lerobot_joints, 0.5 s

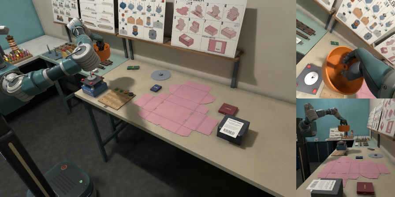R joints 115 45 -93 105 77 -84 66, 568 -118 305, 0 0 -100, 100 -9 0, 19, tips 15 29 124, 24 61 125, 6 64 125, -10 42 56, -22 42 51. Torso joints 656. Base. Camera -202 -1170 834, 60 53 -60, 61 -79 -9
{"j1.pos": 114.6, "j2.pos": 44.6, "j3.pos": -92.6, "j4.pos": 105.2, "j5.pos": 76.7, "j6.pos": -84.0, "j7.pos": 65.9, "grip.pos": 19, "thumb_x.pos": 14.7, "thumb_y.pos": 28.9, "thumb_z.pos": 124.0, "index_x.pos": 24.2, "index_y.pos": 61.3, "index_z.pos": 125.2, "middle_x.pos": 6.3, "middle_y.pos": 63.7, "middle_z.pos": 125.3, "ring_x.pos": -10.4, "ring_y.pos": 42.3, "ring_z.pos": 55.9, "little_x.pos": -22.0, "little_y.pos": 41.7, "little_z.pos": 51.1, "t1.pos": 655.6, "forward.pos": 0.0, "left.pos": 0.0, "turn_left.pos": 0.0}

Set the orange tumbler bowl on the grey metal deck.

{"j1.pos": 114.7, "j2.pos": 41.6, "j3.pos": -91.5, "j4.pos": 110.7, "j5.pos": 76.1, "j6.pos": -86.3, "j7.pos": 74.4, "grip.pos": 4, "thumb_x.pos": 16.0, "thumb_y.pos": 47.5, "thumb_z.pos": 118.4, "index_x.pos": 22.4, "index_y.pos": 53.0, "index_z.pos": 122.3, "middle_x.pos": 5.8, "middle_y.pos": 53.1, "middle_z.pos": 121.1, "ring_x.pos": -10.1, "ring_y.pos": 42.2, "ring_z.pos": 56.0, "little_x.pos": -21.3, "little_y.pos": 40.9, "little_z.pos": 51.3, "t1.pos": 655.7, "forward.pos": -0.1, "left.pos": 0.2, "turn_left.pos": 0.0}
